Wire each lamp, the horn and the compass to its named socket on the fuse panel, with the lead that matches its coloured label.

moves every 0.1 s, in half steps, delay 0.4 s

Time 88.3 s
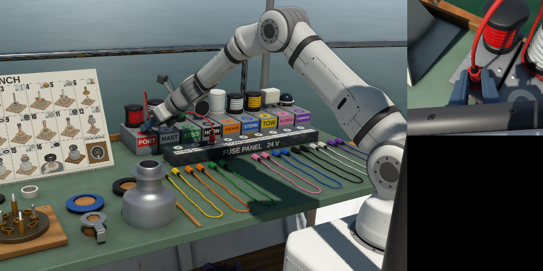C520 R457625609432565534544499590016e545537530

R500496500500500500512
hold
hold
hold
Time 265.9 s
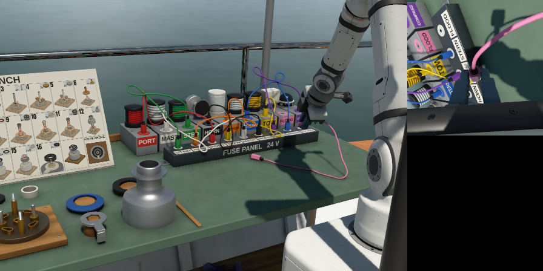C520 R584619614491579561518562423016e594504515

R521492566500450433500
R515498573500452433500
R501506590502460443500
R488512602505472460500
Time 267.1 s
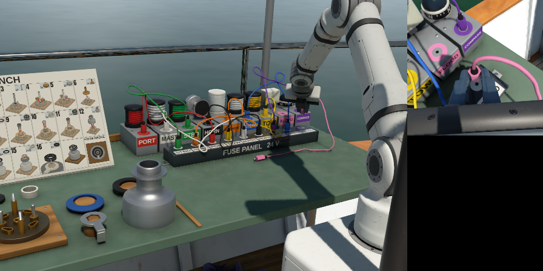C520 R591618652521570568596499472016e588523538

hold
hold
hold
hold
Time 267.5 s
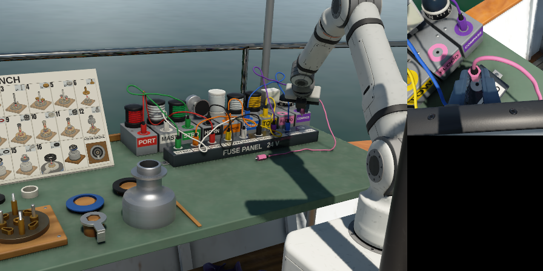C520 R590619652521570568596500472016e588523538

R500502500
R500520500
R500540498
R500546498502500500500
R500538500
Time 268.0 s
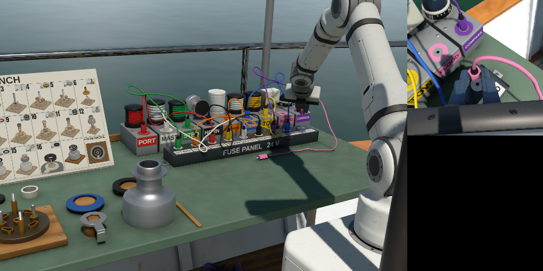C520 R590619652521570568596500472016e588523538

R500524500
R500518498
R500516498
R500516498
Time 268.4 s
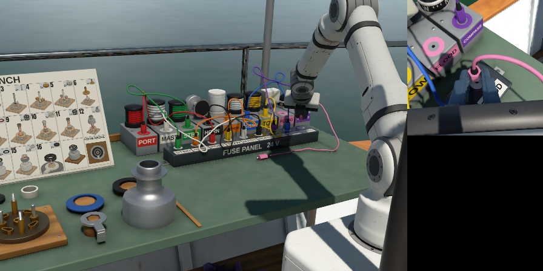C520 R590625652520570569596500472016e588526541

R500518500498500500500
R500526502
R500534502
R500538502
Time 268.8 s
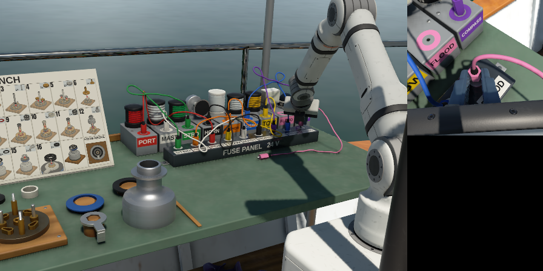C520 R590630652521569569596500471016e588528543

R500538502
R500536502493500503500
hold
hold
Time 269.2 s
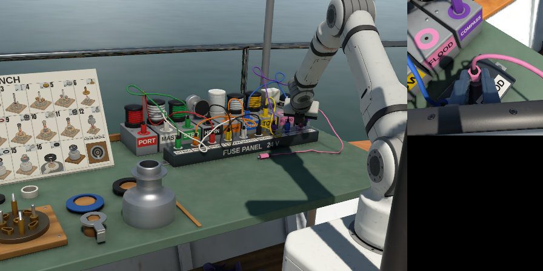C520 R590631652521569570596500471016e587529544

R500512500
R500498500496498501500
R500496500
hold
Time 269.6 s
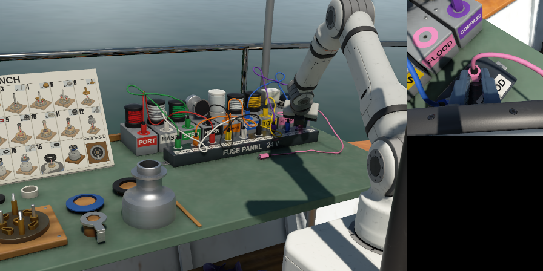C520 R590632652522568570596500471016e587530544

hold
R500496500500500500512
hold
hold
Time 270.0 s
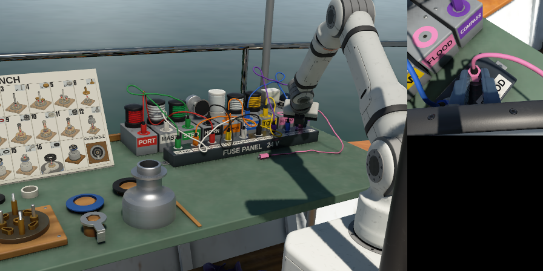C520 R590632652521570569596499471016e587529544

hold
R500500498
hold
hold
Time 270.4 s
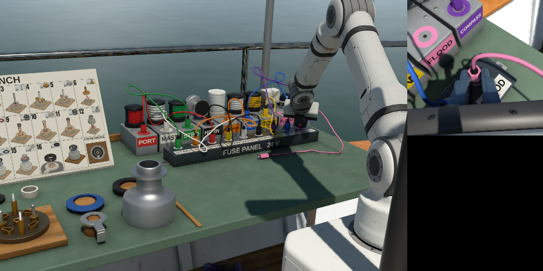C520 R590632652521570569596499472017e587529544

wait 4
R502500498
hold
hold
hold
R496486489
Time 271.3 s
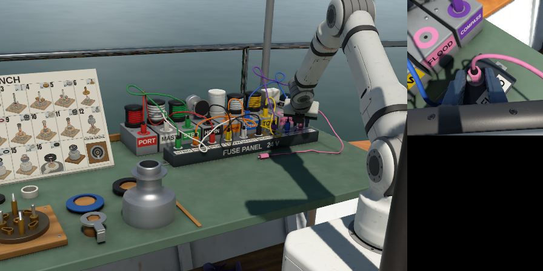C520 R590631652521570569596499472028e587529543

R491470474500498500500
R486446452500496500500
R481430435500496500500
R478418424502494502500
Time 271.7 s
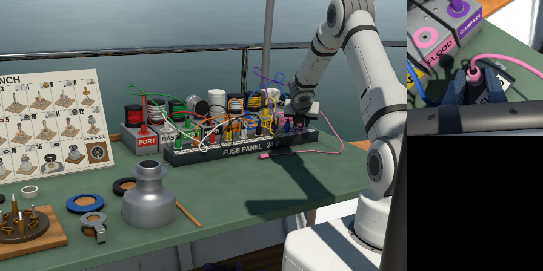C520 R591631652521570569596499472028e588529543

R475416419503494505500
R473418418505494515500
R471420418504496528500
R472430422500498547500
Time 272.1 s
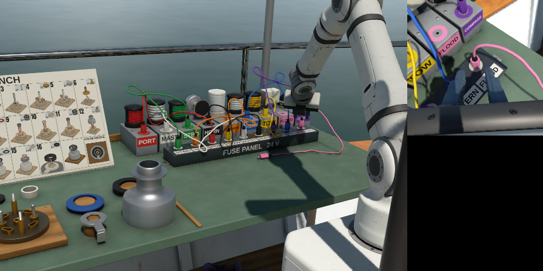C520 R587619641519569569597500474028e587519534

R472442431495502562500
R476464448489504561500
R479484463485504552500
R482494470480504545500
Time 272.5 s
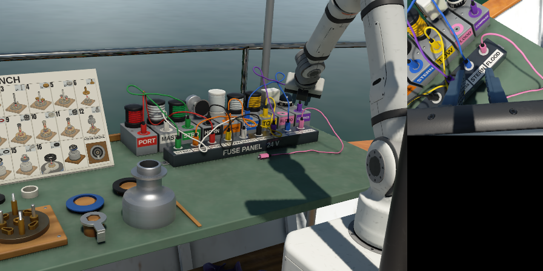C520 R581602624506569572596514478028e589504515

R484496472473506547500
R480504471462508555500
R474518476449508558500
R475532482437508556500
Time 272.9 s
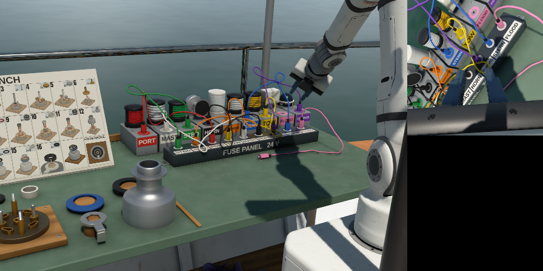C520 R576596614479571568583550473028e595498502

R476540487428508548500
R477548491423506536500
R475558495419504525500
R472566496417502517500
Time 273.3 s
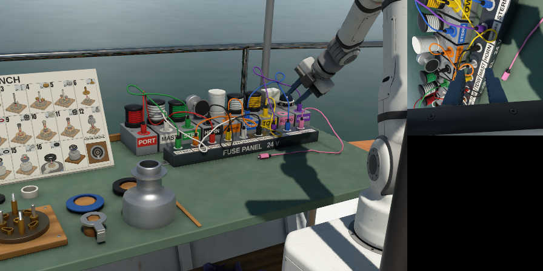C520 R571598608454575548557566452028e598499504

R469578493421500507500
R461596490433496500500
R459594489452492496500
R468572489474494498500
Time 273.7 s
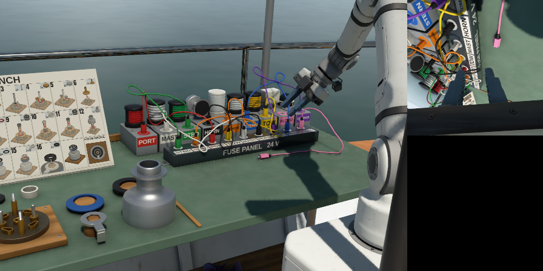C520 R566609607436576507540541418028e601509523

R481540492490496500500
R493516494
hold
hold
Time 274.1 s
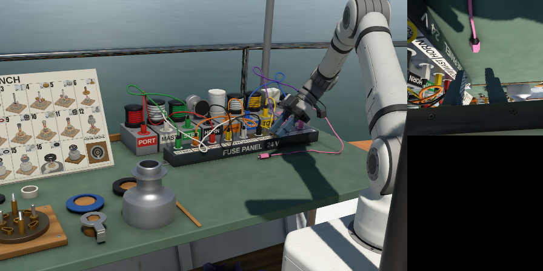C520 R559627605436572472543503410028e598530545

hold
hold
R491514496
R484528490500502500500
R478536489
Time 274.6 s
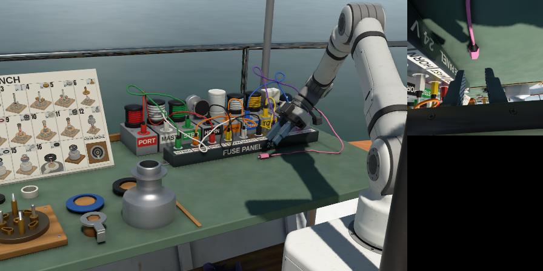C520 R557631604436571470544501410028e596534548

R480534489
R483534492
R491534494
R497526497
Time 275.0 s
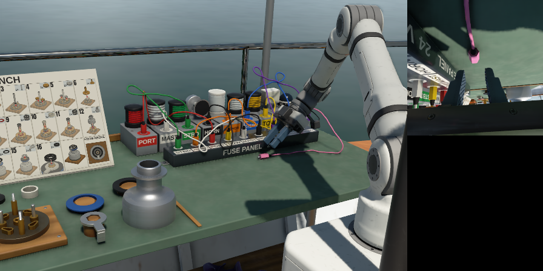C520 R555634603436571470543501410028e595535549

R498514500
R500506500
hold
hold
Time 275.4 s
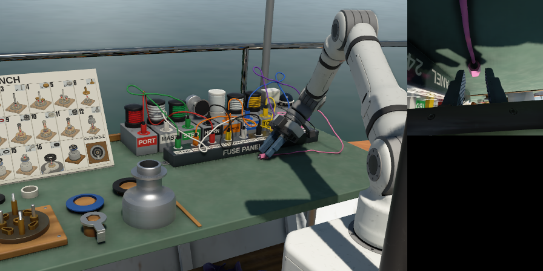C520 R552642602436571470543501410028e593538551

R500500500500500500472
hold
hold
R500498500
hold
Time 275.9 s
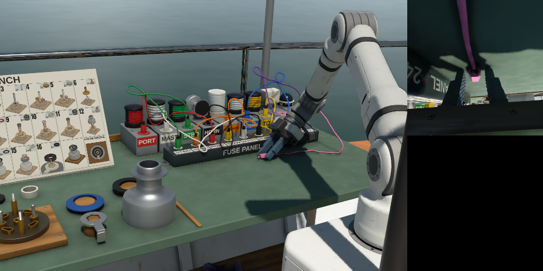C520 R552643602436571470543501410028e593539551

hold
hold
hold
R509484504502502500500
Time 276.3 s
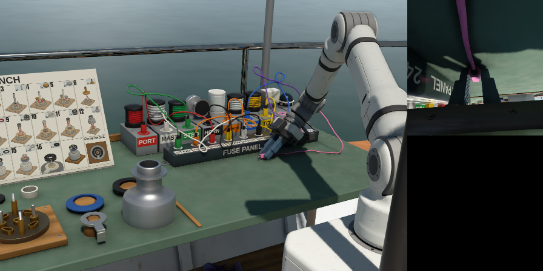C520 R552643602436571470543501410016e593539551

R522466511504506499500
R542438521510510500500
R559418529514512501500
R571406540518514500500
R577408549521514498500
R580416558533508497500
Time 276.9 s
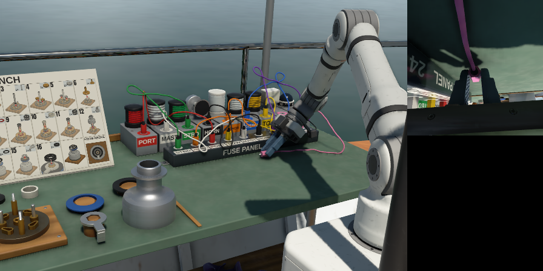C520 R554640603436571473541502409016e594537550

R579426562544498493500
R567442559558484486500
R553458557566472479500
R544470554567466474500
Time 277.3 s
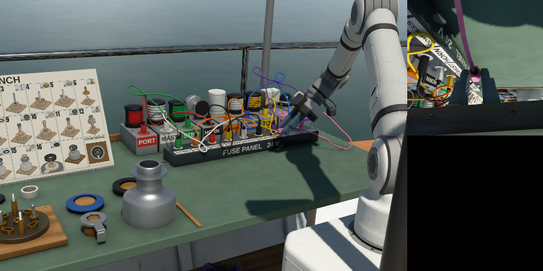C520 R568622611434574488532514406016e602526542

R539478557564464469500
R532484560562462466500
R524488560559458464500
R517494563556456459500
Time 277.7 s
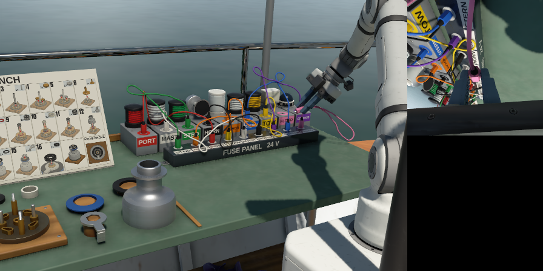C520 R582609623441580512544545422016e607519535

R510498566554456456500
R502504568550456456500
R495506571549456453500
R484512576547454451500
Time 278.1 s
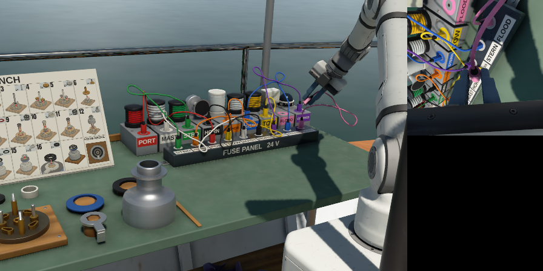C520 R590605635454582534573557462016e606517533

R470518582543456452500
R452522588536466465500
R442526590527476477500
R446522570517486489500
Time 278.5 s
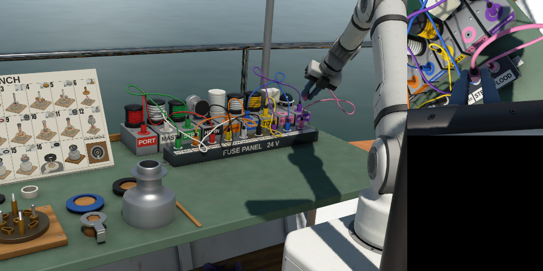C520 R591605649467579551594534507016e604520536

R462516543509492498500
R482504519
hold
hold
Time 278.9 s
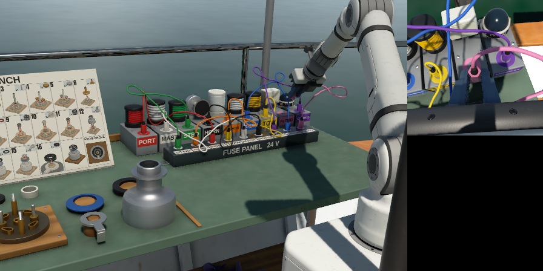C520 R582610667474573563593502536016e598530545

hold
R500500500
hold
hold
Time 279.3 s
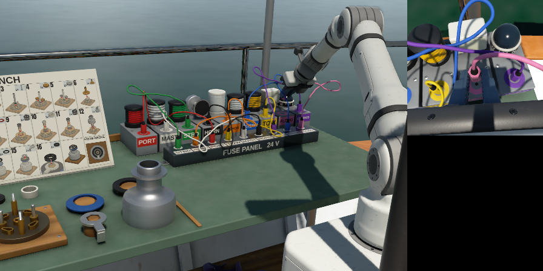C520 R578612674472571565592499540016e596536549

R498522498
R498544500
R498548500502500500500
R500536500
R500524498
R500520500
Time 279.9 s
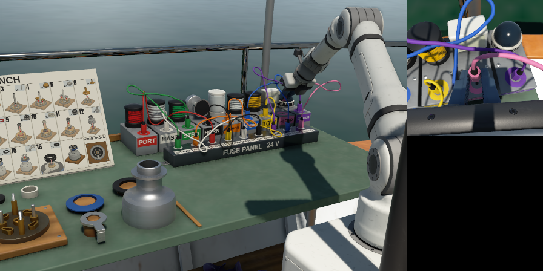C520 R577615673472571565592499540016e596536550

R500516500
R500514500
R500520500498500500500
R500528500
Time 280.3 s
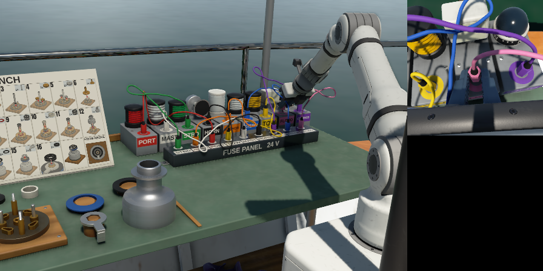C520 R577622674472570566592499540016e596540552

R498536500
R498542502496500499500
R498542502
hold
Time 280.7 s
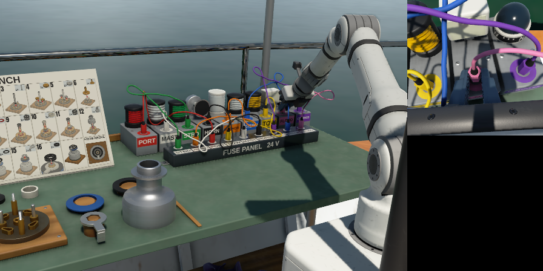C520 R577624674472570566592499539016e596541553

hold
hold
R500516500
R500500500496500499500
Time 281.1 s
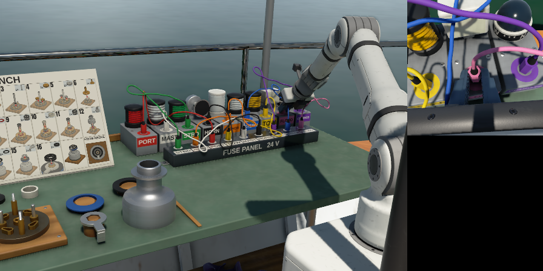C520 R577625674472569567592499539016e596542553

R500498498
R500496498
hold
hold
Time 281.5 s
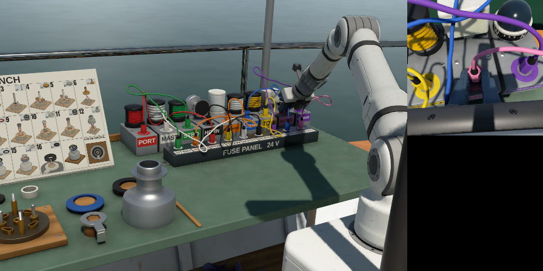C520 R577625674472570566592499539016e596542553

hold
R500496498500500500512
hold
hold
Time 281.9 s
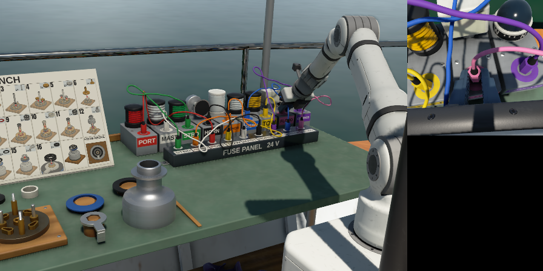C520 R577625674473570566592499539016e596542553

hold
R500502500
hold
hold
hold
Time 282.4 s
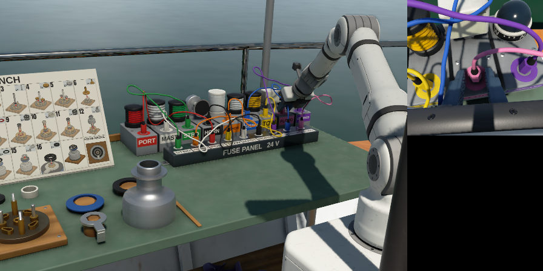C520 R577625673473570566592499539028e596541553

hold
R504486489500500500532
R511470476498500500500
R522442454
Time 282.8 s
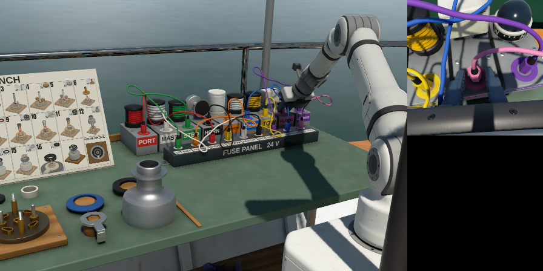C520 R577625674473570566592499539028e596541553

R530426435498500500500
R537412422498498500500
R539410416
R541414413498498502500
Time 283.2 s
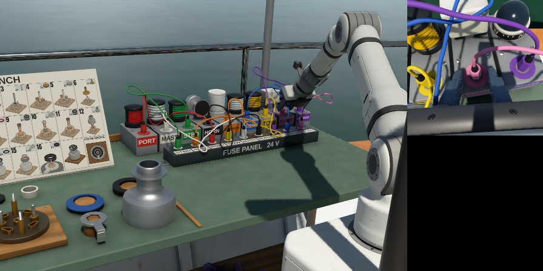C520 R578622671473570565592499539040e596538551

R544416411
R546420410500498500500
R547424408
R549432406500498500500
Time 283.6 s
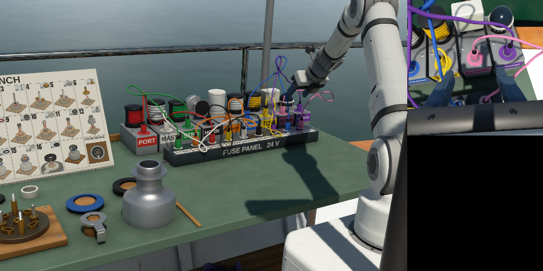C520 R585605656472571565592500540060e600520537

R548440412500500500500
R537458432500502500500
R524474456
R511490480500502500500
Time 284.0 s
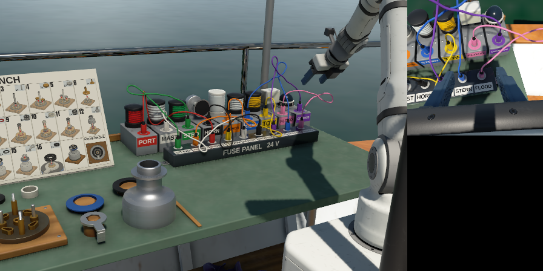C520 R594589637471571565591500541060e603505517

hold
hold
hold
hold
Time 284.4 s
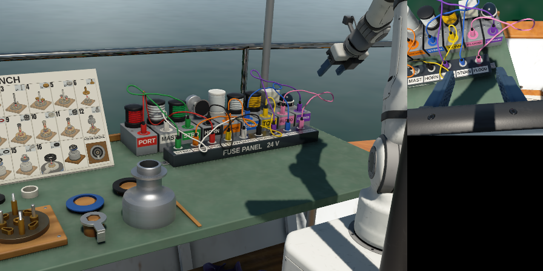C520 R601579622472570565592500540060e605498502

hold
hold
hold
hold
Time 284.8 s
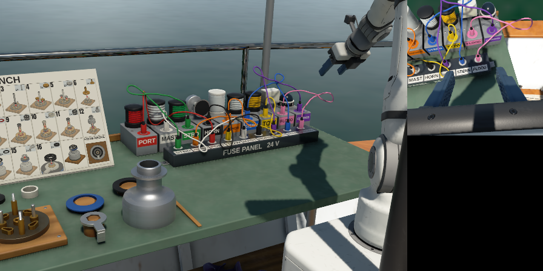C520 R602579621472570566592500539060e605498501

hold
hold
hold
hold
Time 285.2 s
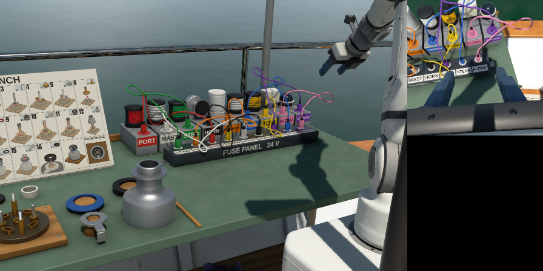C520 R602579621472570566592500539060e605498501

hold
hold
hold
hold
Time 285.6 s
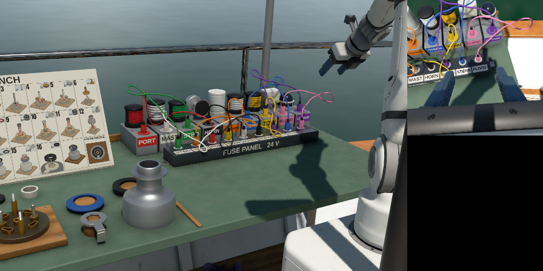C520 R602579621472570566592500539060e605498501

hold
hold
hold
hold
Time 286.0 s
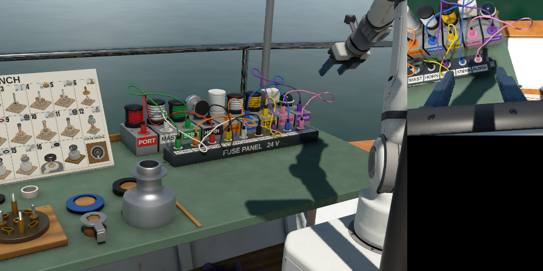C520 R602579621472570566592500539060e605498501

hold
hold
hold
hold
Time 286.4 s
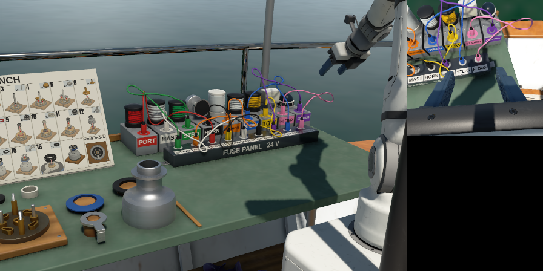C520 R602579621472570566592500539060e605498501

done
